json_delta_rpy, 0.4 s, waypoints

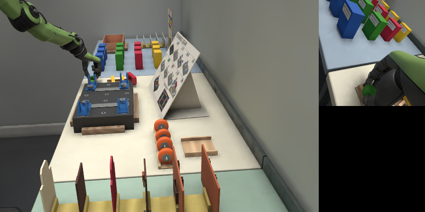R 509 -487 32, 0 0 -100, 69 -72 0, 20, tips 15 29 124, 24 64 126, 7 64 126, -10 41 61. Base. Camera -1132 -809 566, 92 0 -39, -1 -100 -3

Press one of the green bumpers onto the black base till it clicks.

{"arm": {"position": {"x": 1.0, "y": -3.1, "z": 11.8}, "rotation": {"roll": -0.1, "pitch": -0.1, "yaw": -0.4}, "grip": 0.06, "thumb": {"thumb_x": 0.0, "thumb_y": 10.0, "thumb_z": -2.0}, "index": {"index_x": -0.5, "index_y": -3.8, "index_z": -1.0}, "middle": {"middle_x": -0.2, "middle_y": -5.1, "middle_z": -1.9}, "ring": {"ring_x": 0.0, "ring_y": 1.0, "ring_z": -3.9}}, "base": {"forward": -0.6, "left": 0.0, "turn_left": 0.0}}
